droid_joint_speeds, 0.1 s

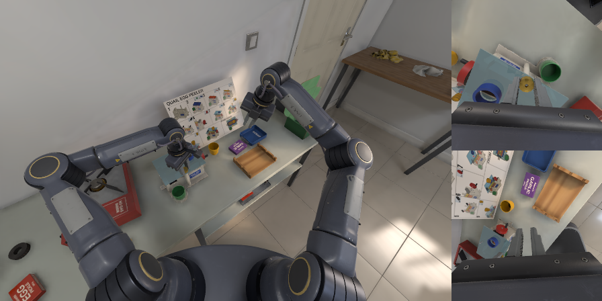R joints 22 71 97 72 95 -100 71, 581 -90 1094, 17 25 -95, -35 -89 -29, 13. L joints 41 64 76 102 103 -88 -61, 464 174 939, -1 -1 -100, -89 46 0, 25. Torso joints 548. Base. Camera 50 -1 1558, 64 0 -77, 0 -100 0

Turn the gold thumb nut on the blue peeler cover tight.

[0.00, -0.02, 0.01, 0.00, 0.01, -0.01, 0.00, 0.88, 0.04, 0.10, 0.15, 0.00, -0.06, -0.14, -1.93, 1.00, -0.009, 0.000, 0.000, 0.00]
